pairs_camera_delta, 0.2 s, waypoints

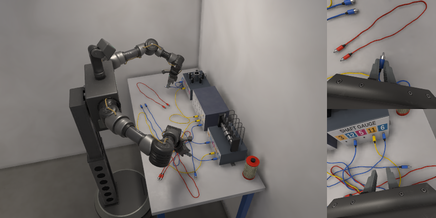R 160 273 1610, 56 51 65, 24 65 -72, 26. L 38 -194 2165, -31 67 67, 12 -67 73, 13. Base. Camera 1413, -4 -74 -67

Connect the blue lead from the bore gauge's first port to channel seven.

R: position x=+0 y=+0 z=+0 | L: position x=+6 y=+5 z=-10 rotation rx=+0.4 ry=+7.0 rz=+6.4 grip=-13 | base forward=+0 left=+0 turn_left=+0.0
